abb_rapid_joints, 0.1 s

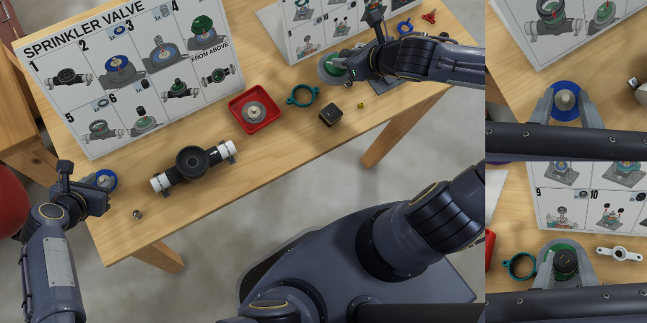R joints 83 25 88 124 -80 34 -135, 470 -279 97, 64 6 -76, 10 -100 0, 27. L joints 59 34 44 94 -6 38 110, 534 340 31, 45 -44 -77, -69 -72 0, 34. Torso joints 458. Base. Camera 135 213 936, 28 -18 -94, -54 -84 0
T_ROB_R: MoveAbsJ [83.0,25.2,88.0,124.2,-79.9,33.7,-134.9], vmax, fine, tool0;
T_ROB_R: g_MoveTo 27.4;
T_ROB_L: MoveAbsJ [59.3,34.4,43.7,94.1,-6.2,37.8,109.6], vmax, fine, tool0;
T_ROB_L: g_MoveTo 34.4;
Set_torso [457.8];
Set_base [0.0,0.0,0.0];

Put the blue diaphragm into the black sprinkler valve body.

T_ROB_R: MoveAbsJ [83.1,25.1,88.2,124.2,-79.8,33.6,-134.9], vmax, fine, tool0;
T_ROB_R: g_MoveTo 0.1;
T_ROB_L: g_MoveTo 0.4;
